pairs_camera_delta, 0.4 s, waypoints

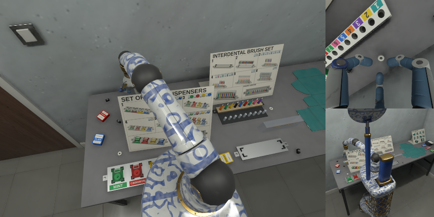R -173 -97 972, 0 55 83, -51 -72 47, 36, tips 0 -26 133, 22 13 133, -23 13 133. Base. Head -10 57. Camera 800, 0 -55 -83

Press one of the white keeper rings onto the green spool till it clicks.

position x=-2 y=+5 z=+9 rotation rx=+0.2 ry=+0.0 rz=+0.0 grip=-4 thumb thumb_x=+0 thumb_y=+3 thumb_z=+0 index index_x=-2 index_y=-1 index_z=+0 middle middle_x=+3 middle_y=-1 middle_z=+0
